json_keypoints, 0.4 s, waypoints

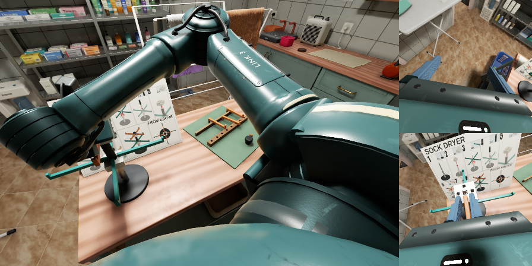R 473 -68 277, 73 -25 -64, -32 -95 0, 19. L 375 445 327, 76 14 -63, 18 -98 0, 110. Base. Head -43 44. Camera 89 -57 554, 53 -50 -69, -69 -73 0
{"right": {"points": [385.6, -38.9, 353.8, 479.0, -50.0, 276.7, 466.5, -86.9, 276.8]}, "left": {"points": [283.6, 427.8, 403.6, 386.3, 380.5, 327.2, 363.4, 508.5, 327.8]}, "base": [0.0, 0.0, 0.000], "head": [-0.759, 0.760]}

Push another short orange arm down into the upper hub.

{"right": {"points": [367.7, -67.3, 383.6, 455.7, -73.2, 299.9, 444.7, -110.6, 300.0]}, "left": {"points": [283.6, 427.8, 403.5, 386.3, 380.5, 327.0, 363.4, 508.5, 327.6]}, "base": [0.1, 0.0, 0.000]}
